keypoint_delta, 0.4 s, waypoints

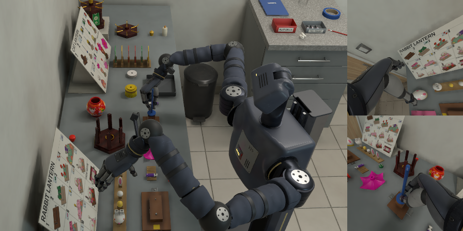R -26 1326 1483, 16 89 -42, -92 -1 -38, 0, tips 15 37 125, 16 56 126, 6 44 69, -10 41 62, -21 40 56. L -119 1087 866, 0 100 0, 94 0 35, 96, tips 15 12 123, 21 -106 124, 4 -106 125, -13 -107 122, -28 -104 102. Base. Camera 1429, 4 68 73, 100 -6 0

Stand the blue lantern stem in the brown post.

R499506500505500503497500499t500505499i501495499m500500500r500500500l500500500 L500500500
